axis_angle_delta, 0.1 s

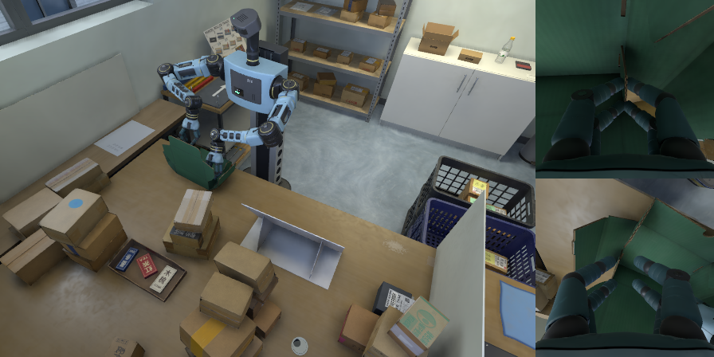R 406 -174 143, 33 -2 -94, -43 88 -17, 23, tips 19 -19 131, 19 20 131, -19 19 131, -19 -19 131. L 491 51 68, 56 17 -81, -12 98 12, 0, tips 19 7 130, 19 -7 130, -19 -6 130, -19 4 130. Base. Camera 1253 863 1186, -59 -37 -72, -55 83 3

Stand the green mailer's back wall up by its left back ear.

right position: -0.4 -0.9 -0.2; rotation: 0.11 -0.21 -0.97 12.9; gripper: 2.3; thumb: 0.0 0.0 0.0; index: 0.0 0.0 0.0; middle: 0.0 0.0 0.0; ring: 0.0 0.0 0.0
left position: 0.0 0.0 -0.4; rotation: 0.07 0.99 -0.13 0.7; thumb: 0.0 -1.4 -0.8; index: 0.0 2.2 -1.2; middle: 0.0 2.1 -1.3; ring: 0.0 -2.1 -1.3
base: 0.0 0.0 0.0
